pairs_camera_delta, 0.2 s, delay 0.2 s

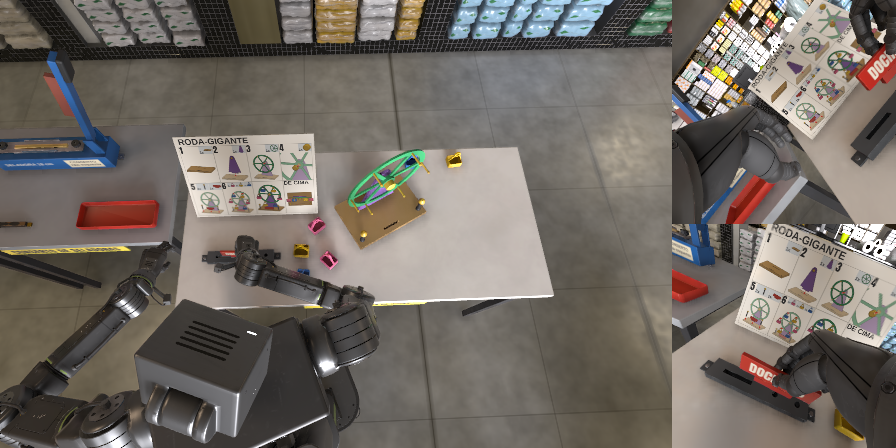R -301 87 1140, -38 34 86, 0 -93 37, 0, tips 12 33 104, 19 45 105, 5 45 105, -9 35 47, -18 35 43. L -500 98 1101, -5 -2 100, -19 98 1, 28, tips 13 -19 104, 20 -59 105, 5 -60 105, -8 -34 55, -18 -32 50. Base. Camera 1228, 1 -36 -93

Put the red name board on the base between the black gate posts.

R: position x=+106 y=+3 z=-45 rotation rx=-0.3 ry=+0.4 rz=+2.4 thumb thumb_x=+7 thumb_y=+40 thumb_z=-28 index index_x=-4 index_y=-21 index_z=-12 middle middle_x=-2 middle_y=-21 middle_z=-14 ring ring_x=+0 ring_y=+0 ring_z=+0 little little_x=+0 little_y=+0 little_z=+0 | L: position x=+0 y=+1 z=-1 rotation rx=+0.0 ry=-0.1 rz=+0.0 grip=-1 thumb thumb_x=+0 thumb_y=+0 thumb_z=+0 index index_x=+0 index_y=+0 index_z=+0 ring ring_x=+0 ring_y=+0 ring_z=+0 little little_x=-1 little_y=+0 little_z=+0 | base forward=+0 left=+0 turn_left=+0.0
